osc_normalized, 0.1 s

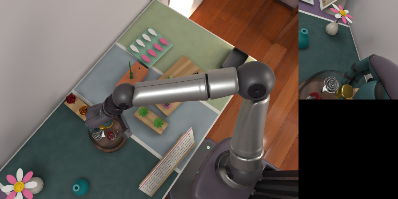R 553 166 206, 0 0 -100, 61 79 0, 22, tips 15 26 125, 24 63 125, 7 63 126, -10 40 66, -21 39 60. Base. Camera 314 212 1076, 17 -25 -95, -82 -58 1

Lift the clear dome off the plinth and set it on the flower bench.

[0.000, -0.001, 0.036, 0.000, 0.000, 0.000, 0.89, 0.001, 0.035, -0.021, -0.001, -0.018, -0.008, 0.000, -0.018, -0.009, 0.000, 0.000, 0.000, 0.000, 0.000, 0.000, 0.000, 0.000, 0.000]
